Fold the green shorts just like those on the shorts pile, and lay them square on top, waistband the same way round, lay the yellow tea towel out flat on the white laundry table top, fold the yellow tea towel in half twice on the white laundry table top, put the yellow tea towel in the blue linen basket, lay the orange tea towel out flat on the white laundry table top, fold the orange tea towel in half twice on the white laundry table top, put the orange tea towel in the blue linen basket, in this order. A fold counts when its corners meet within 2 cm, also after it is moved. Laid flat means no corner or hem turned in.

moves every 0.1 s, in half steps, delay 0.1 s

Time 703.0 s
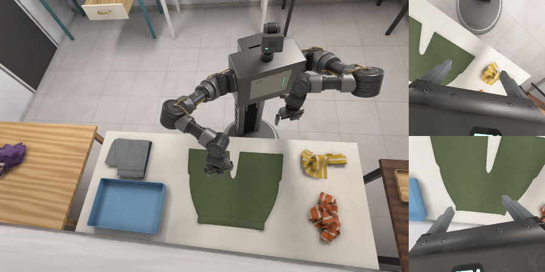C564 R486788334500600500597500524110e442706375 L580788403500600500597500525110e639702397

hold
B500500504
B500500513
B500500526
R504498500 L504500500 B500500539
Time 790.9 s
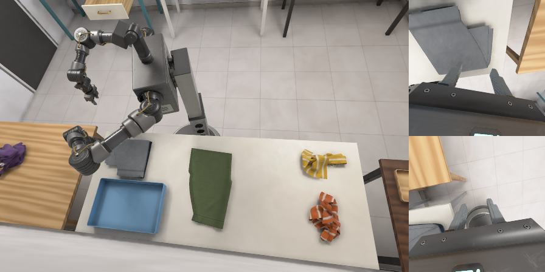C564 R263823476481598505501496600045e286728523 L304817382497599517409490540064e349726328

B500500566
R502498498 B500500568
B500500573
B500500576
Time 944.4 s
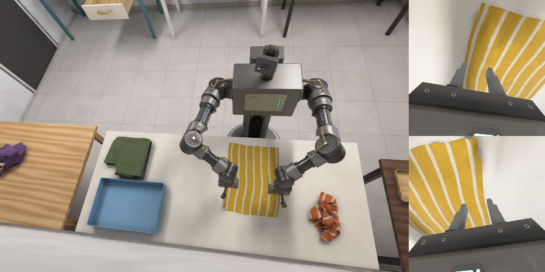C564 R496848324500600502401500512044e456754362 L563848314501600502401500512044e607749345

R492510422492500501500 L486510421492500501500e460534500
R490512423490500501500 L486512419492500501500e454546501
R490516423490500501500 L488516419492500501500e444556504
R490516425492500501500 L487516425492500501500e436562506
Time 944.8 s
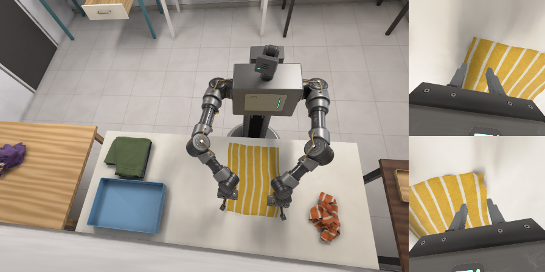C564 R494851308500600497401500512044e464758359 L560851297500600497401500512044e597758345

R492512439494500501500 L490514441492500501500e441562512
R496508456494500501500 L494510456e445546514
R498504480 L496504478e467522509
Le488506503
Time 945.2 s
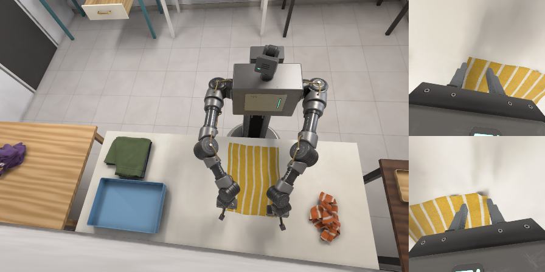C564 R493853298499600493401500512044e472762357 L558853287499600494401500513044e586767348

hold
hold
R500510498 L502510498496500500500
R497520494 L500520496492498501500
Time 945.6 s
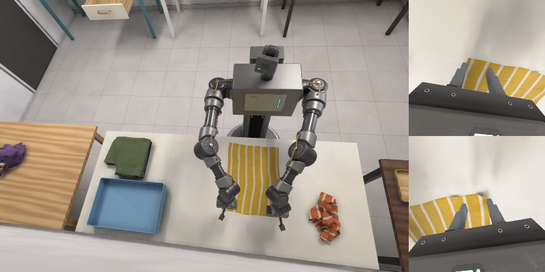C564 R493853298499600493401500512044e472762357 L558853287499600493401500512044e586767347

R497532494 L500532496488498503500
R497538494 L498538496486500503500
R498542496 L500540496490500501500
R500540500 L500540500
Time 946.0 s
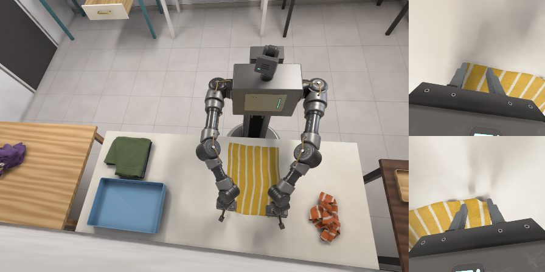C564 R492861297499600493401500512044e474768356 L558861286498599485401500512044e592770346

R498534500 L498534500498500500500
R498526500 L498526500
R500512500
L502502500
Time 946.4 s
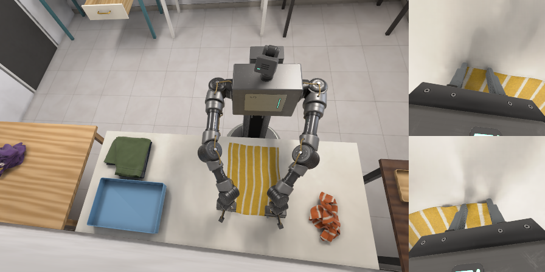C564 R492867297499600493401500512044e475772356 L558867286498599484401500512044e591774346

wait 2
R500500500
hold
L500500500
R500502500 L500502500
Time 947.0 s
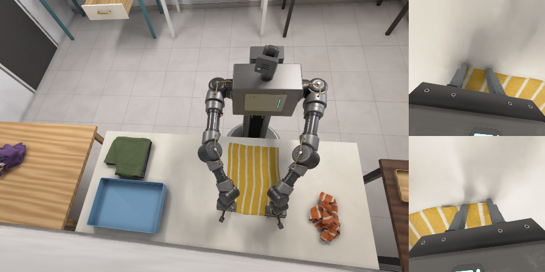C564 R492867297499600493401500512044e475772356 L558867286498599484401500512044e591774346

R500504500 L500506500
R500506500 L500506500
R500506500 L500506500
R500506500
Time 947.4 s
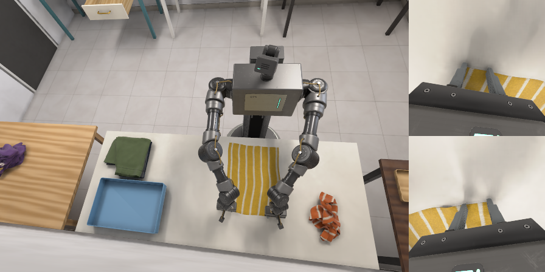C564 R492867297499600493401500512044e475773356 L558867286498599484401500512044e591775346

hold
hold
hold
L500508500
hold
L500506500
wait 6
R502506500500500500494 L498506500500500500494
R506506499 L494508501
R508506499500500500490 L492506501500500500490
R508506499 L492506501
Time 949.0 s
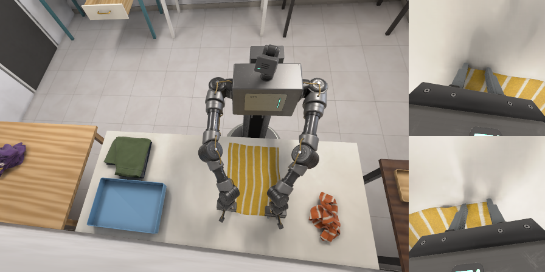C564 R493867297499600493401500512036e476773356 L557867286498599483401500512034e590775346

R508506497500500500494 L492508501502500500494
R508506497 L490508501
R508506499500500500495 L492506501500500500495
R508506499 L492506501
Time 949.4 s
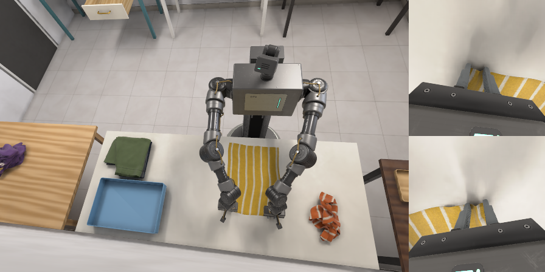C564 R494867297499600493401500512023e477773356 L556867286498599484401500512023e588776347

R508506499502500500494 L492508501500500500495
R508506497 L492506501
R508506497500500500495 L490506501500500500495
R508506497 L490508501
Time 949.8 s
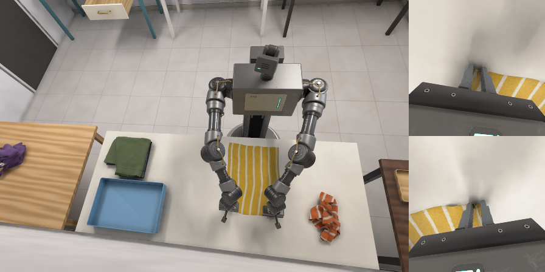C564 R496867296499600493401500512012e479773356 L554867286498599484401500512013e586776348

R506506499500500500494 L494506501500500500493
R504506500500500500494 L496506500502500500493
R500506500500500500495 L500508500502500500495
hold
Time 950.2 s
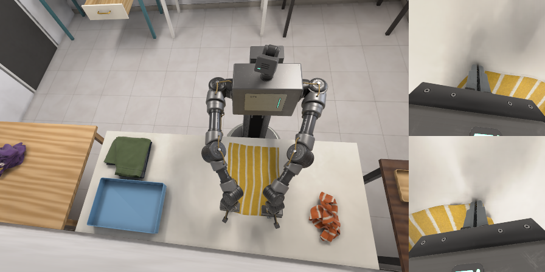C564 R497867296499600493401500512002e479773356 L553867287498599484401500511002e585777348

L500506500
hold
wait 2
R501496506498500500500 L501496508502500502500
R502484516496502498500 L504484516
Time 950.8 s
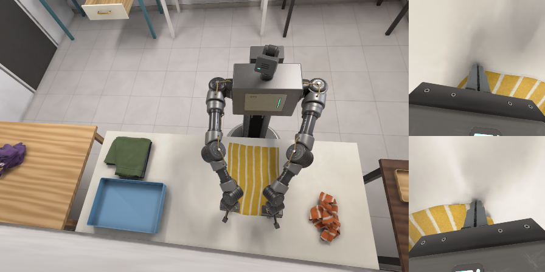C564 R497867297499600492401500512002e478773356 L553867287498599485401499512002e586776348

R503468528494502497500 L507468527504500504500
R506454540493500495500 L506456540507502505500
R507448546495500494500 L505450546507502507500
R507452548501500494500 L507452548507500505500
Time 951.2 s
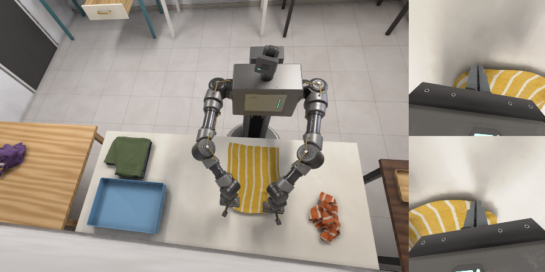C564 R498859304502599488401504513002e464764358 L554859294494599488401496512002e598766344

R509456547503500492500 L509456549507500505500
R507458548503500492500 L509460551505500506500
R505462552503500494500 L507462552505500506500
R507464554503498494500 L507464554505500506500
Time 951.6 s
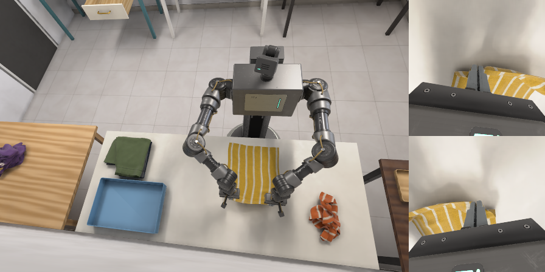C564 R499850314507599489401508513002e454758362 L556850305490599491401492512002e610759343

R508468558503498494500 L508466558505500506500
R508470558501500494500 L508470558503500506500
R510472557499500494500e466478519 L508472560503500506500e547476503
R510474559499500494500 L510476559503500506500
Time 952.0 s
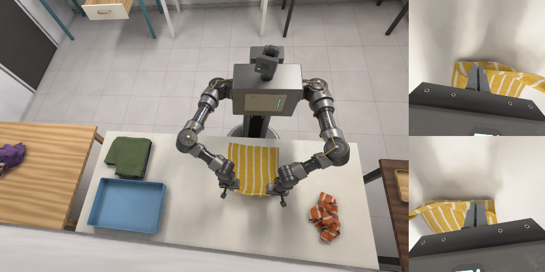C564 R501843326511599490402512512002e446754366 L558843317486599492402487512002e621754343

R508476561501500494500 L508478561501500506500
R508482560501500494500 L508482560501500506500
R507486548 L507486550
R506490536500500498500 L506490536502500504500
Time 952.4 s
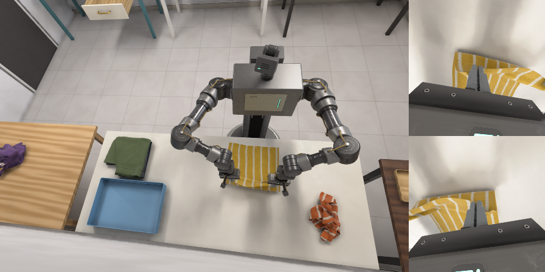C564 R503839338515598489402516512002e440752369 L560839329483598492402484512002e628751344

R504494520 L502496518
hold
hold
L500500500
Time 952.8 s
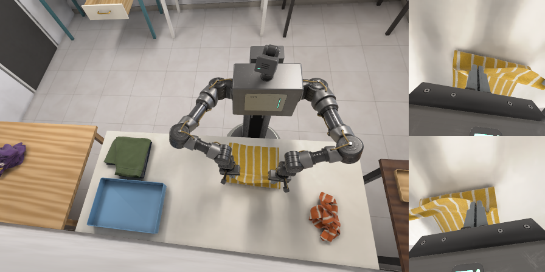C564 R503838340515598489402516512002e439751370 L560839331482598493402482512002e630751344

hold
R500492500500500498500e498492502 L500490502e498488500
R500478500e498478502 L500478500e498474500
R500462500e500462500 L500462500e498460500
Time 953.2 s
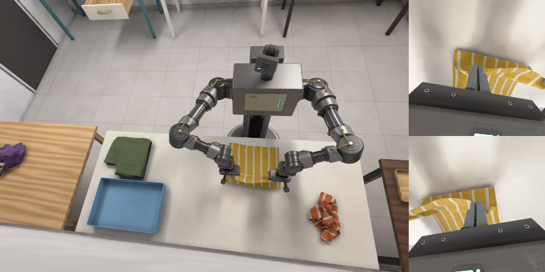C564 R503836340516598489402517512002e439749370 L560837331482598493402483512002e630749345

R500452502e500454500 L500452500e500452500
R500442502e500446502 L500442500e500446502
R500448502e500452502 L500448500e500452502
R500458500e502460500 L500456502e500460500
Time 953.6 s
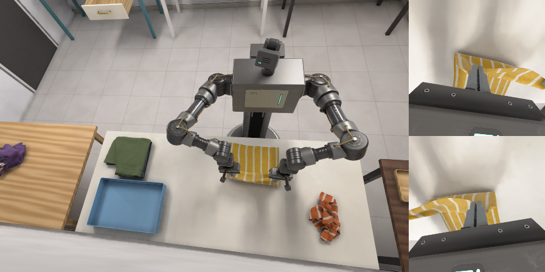C564 R503825341516598489402517512002e439739371 L560826331482598493402483512002e630738345

R500458500e502460498 L500458502e500460500
R500456500e502456500 L500456500e500456500
R500458500e502458500 L500458500e500458500
R500460500e502460500 L500460500e500460500
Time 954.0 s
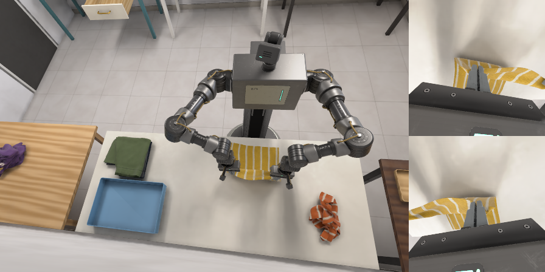C564 R503816340516598489402517512002e439730371 L560816331482598493402483512002e630729345

R500464500e502464498 L500464500e500464500
R500474500e502470498 L500474500e498470498
hold
hold
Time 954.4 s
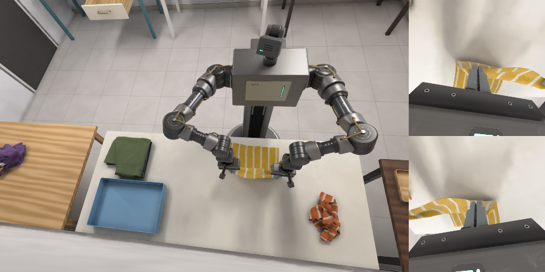C564 R503811340516598489402517512002e439724370 L560811331482598493402483512002e629723345

hold
hold
hold
R501492512 L503494510498500500500
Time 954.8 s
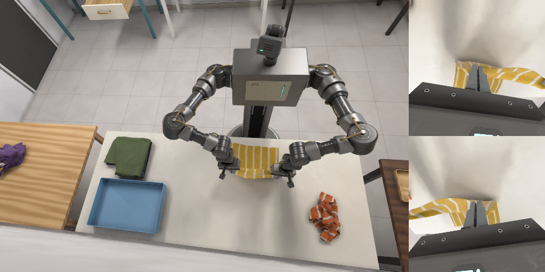C564 R503811340516598489402517512002e439724370 L560811331482598493402483512002e629723345

R502488522498500500500 L504488522
R504486536496500500500 L506486536496500500500
R505488548494500501500 L505486546494500501500
R505492554494500501500 L505492552494500501500
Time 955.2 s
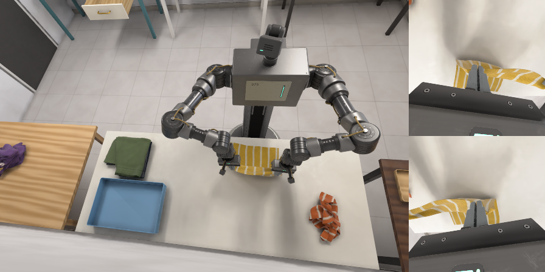C564 R504809347515598487402517512002e437722372 L561809338481598490402483512002e631721345

R507500552494500501500 L507502552496498500500
R507516546494500501500 L507516546496498500500
R506530540 L506530540496500500500
R506540536498502500500 L506540538
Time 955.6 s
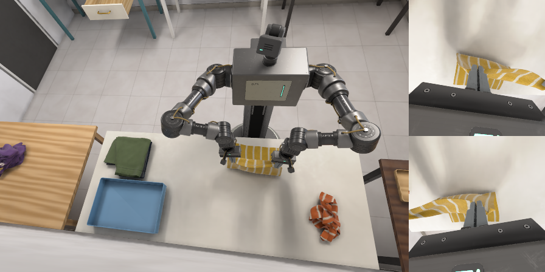C564 R505811357515597483402517511002e438724371 L562812347481597486402483512002e630723345

R506542536 L506542536498500500500
R506540538498500498500 L506540536
R504538538 L506538538
R504540540498500500500 L506540540
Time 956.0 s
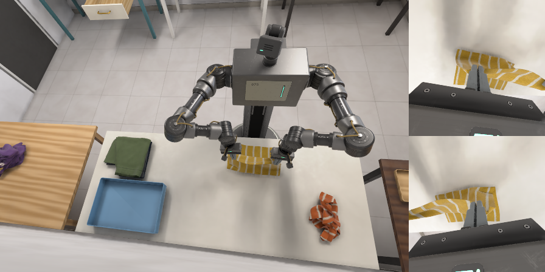C564 R506820365515597481402518512002e440731369 L563820355481597485402483512002e628730343

R506538538e522528484 L504538538e480526496
R506538538 L506538538
R506538540 L506538540
R506540540 L506540540
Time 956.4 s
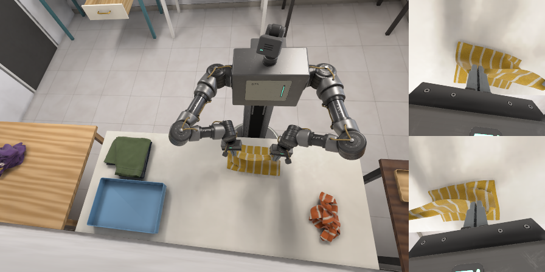C564 R507828373515597481402517512002e444738365 L564829363481597485402483512002e624736342

R504538538 L506538538498500500500
R503530532 L505530530
R504522522 L502522522
R503512512 L501510512
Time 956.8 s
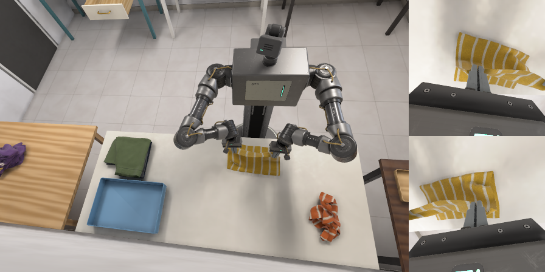C564 R508835379515597481402517512002e449746364 L565835369481597484402483512002e619743342

L501504506
hold
L500500500
hold
hold
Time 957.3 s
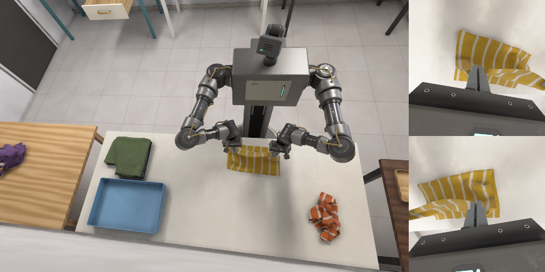C564 R508836380515597481402517512002e449747364 L565836370481597485402483512002e619744342

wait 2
R497492492 L499490492
R496482484 L498482484
R497470474 L495472474
R497464466 L495464466
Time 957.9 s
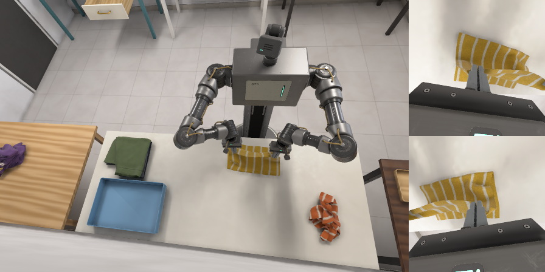C564 R508832377515597481402517512002e447743364 L565833367481597485402483512002e621740342

R494462462 L494460462
R494462460 L494460460
R494462460 L494462460500498502500
R494462460 L494462460
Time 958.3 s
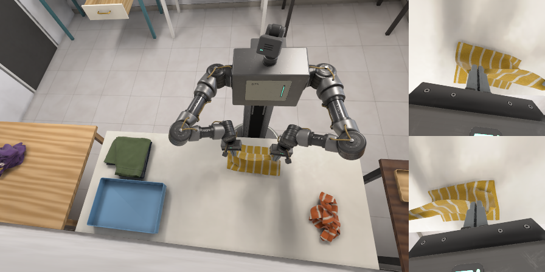C564 R506824369515597481402517512002e442735367 L564824359481597485402483512002e626733343

R496462460e487460511 L494462460
R496462460 L494462460500500500500
R494462462 L494462462
R494462462 L496462460e511468507
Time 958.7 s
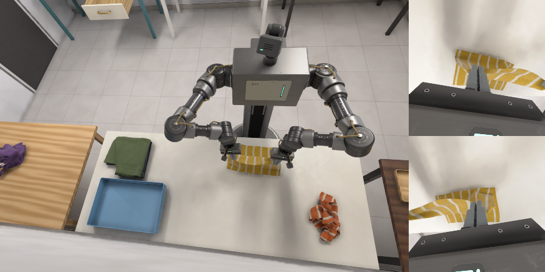C564 R505816360515597481402517512002e439727370 L562816351481597485402482512002e629727344

R494466456 L494468458e509468507
R493476452 L493476454e507478505
R493494450 L493494450e504498502
R495510450 L493510448e502512498
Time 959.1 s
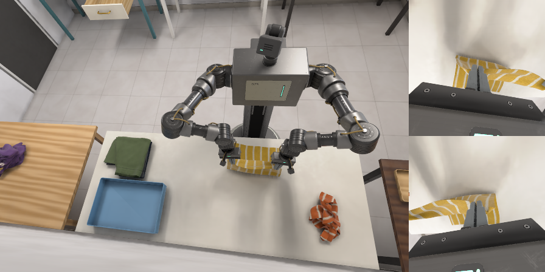C564 R504811351515597481402517512002e437724371 L561811341481597485402482512002e631722345

R493526454 L495526452e495528494
R494532458 L496532458e495528494
R495532470 L497532472e498526496
R498524484 L496524484
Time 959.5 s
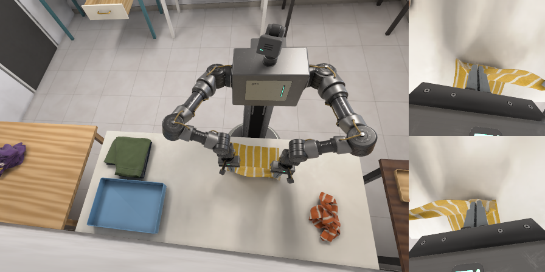C564 R503818342515597481402517512002e437729370 L560818332481597485402483512002e630728344

R500512496 L499512494
R500504500
hold
hold
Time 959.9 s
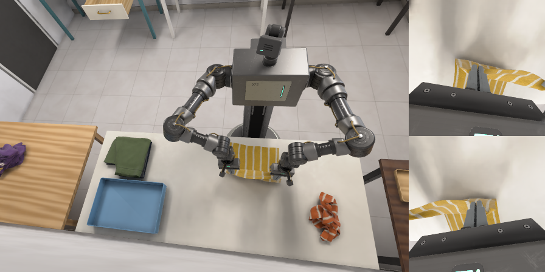C564 R503819341515597481402517512002e438731370 L560819332481597485402482512002e630729344

hold
hold
L498500500
L498498502
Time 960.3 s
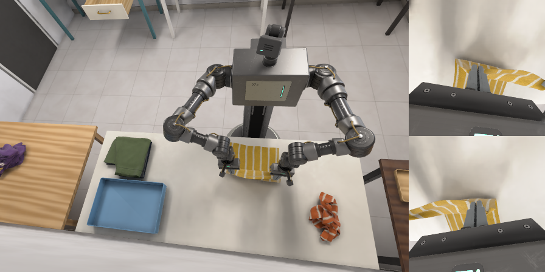C564 R503819341515597481402517512002e437731370 L560819331481597485402482512002e630729344

L498498502
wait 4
L500500500
hold
R500500504 L500502504
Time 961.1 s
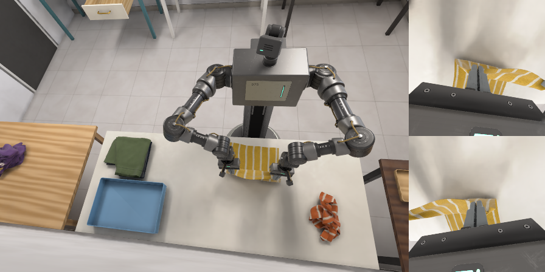C564 R503819341515597481402517512002e437731370 L560819332481597485402482512002e630729344

R504502516 L502502516
R505506530 L505506530
R508512541 L506512544
R509518551 L507518552
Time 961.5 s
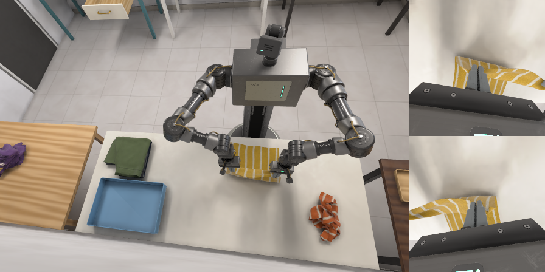C564 R504821347515597481402517512002e437732370 L560821337481597485402482512002e630730344

R509524553 L507524554
R507528552 L507530550
R507534546e509522493 L507536548502500500500
R506538544 L507538546
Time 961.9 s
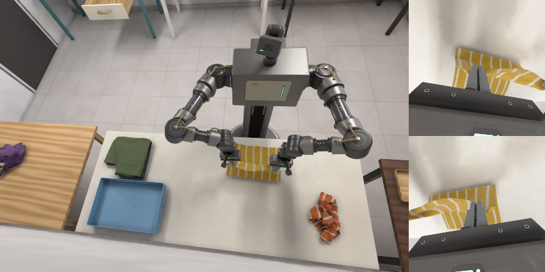C564 R505826357515597481402517512002e439736369 L562826348481597485402482512002e629735343

R506540544 L506540544
R506540542 L506538542
R504540542 L506540542
R504538540 L506538540
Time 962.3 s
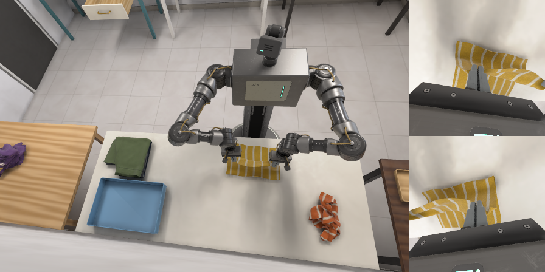C564 R507835366515597481402517512002e441744367 L563835357481597485402482512002e627743343

R503530530 L503530530
R504520520 L502520520
R503510510 L503510510e492502503
hold
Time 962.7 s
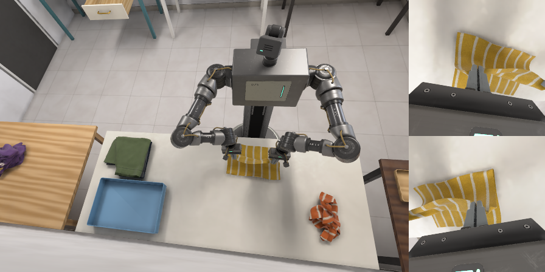C564 R507840371515597481402517512002e443749367 L564840361481597485402483511002e625747343

hold
hold
hold
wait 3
R501506506 L501506506
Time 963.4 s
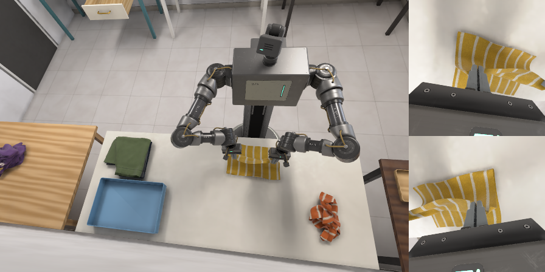C564 R507840371515597481402517512002e443749367 L564840361481597485402483512002e625746343

R501514514 L501514514
R502522524 L502524524
R503528530502502498500 L503528530
R503530534 L504530536502502500500
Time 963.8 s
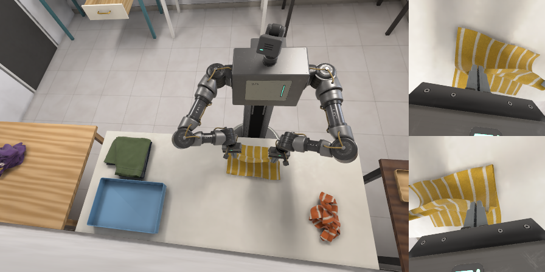C564 R508844375515597481402518512002e443754367 L564844366481597485402482511002e623751343

R504530536 L506530536
R506530538502498500500 L506530536
R506528538 L506528538502500500500
R506526536504500500500e516528500 L506526538504500500500
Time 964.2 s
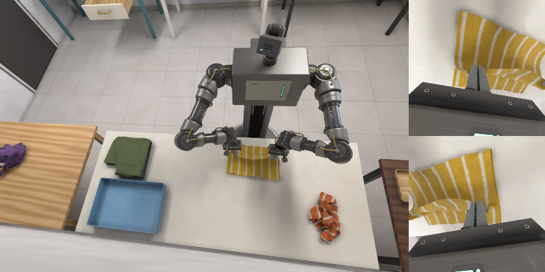C564 R509850383515597482402518512002e446762368 L565850373481597487402483512002e621758344

R504526538504500500500 L506528538
R504526540504500500500 L506526538504500500500
R506524540504500500500 L504524540504502500500
R508524539504498500500 L504524540504502500500
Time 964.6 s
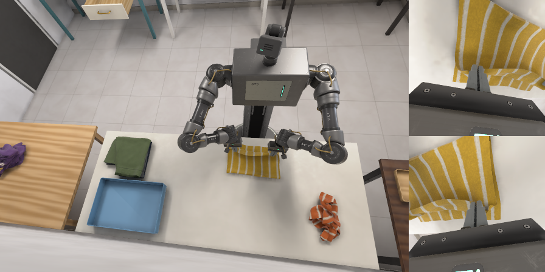C564 R510856391516598485402517513002e449768368 L567856381481598489402483512002e619765346

R506524540506498499500 L506524540506500499500
R505520532 L505520534506500499500
R504514524504500498500 L504514524
R501506512 L501506512502500500500
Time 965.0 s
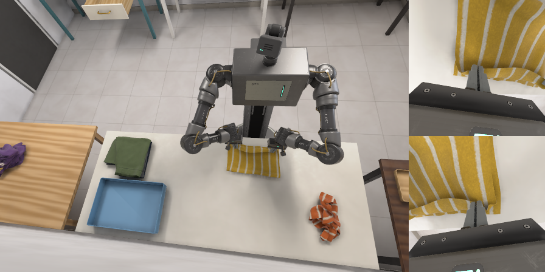C564 R511860397516598488402518512002e450774370 L568860388482598493402483512002e618771347

L500502504
hold
hold
hold
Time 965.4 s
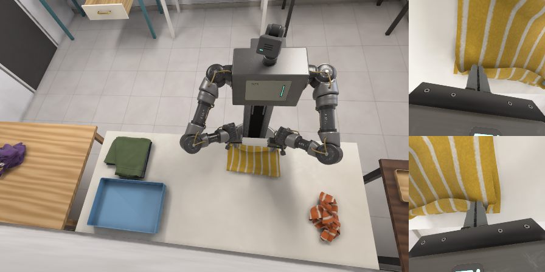C564 R511860398517598489402518512002e449775371 L568860388482598493402483512002e618771348

hold
R499492490 L499492490
R498484478502500500500 L496482478502500500500
R496474464 L495472466e515458486
